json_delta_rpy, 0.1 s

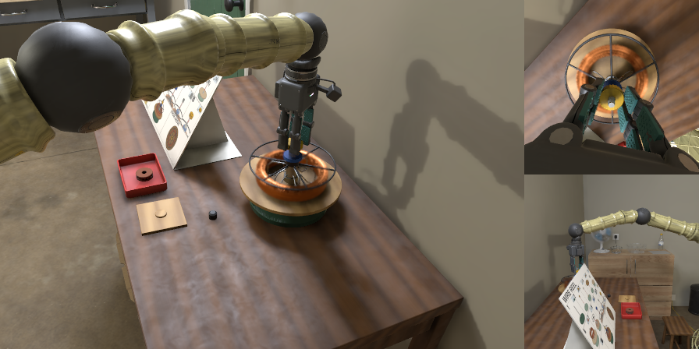R 1016 -309 176, 1 0 -100, -98 -21 -1, 35. Camera 360 -819 697, 59 54 -60, 70 -72 4

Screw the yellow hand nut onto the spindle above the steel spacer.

{"arm": {"position": {"x": 0.0, "y": 0.1, "z": 0.0}, "rotation": {"roll": 0.0, "pitch": 0.0, "yaw": -11.4}, "grip": 0.24}}
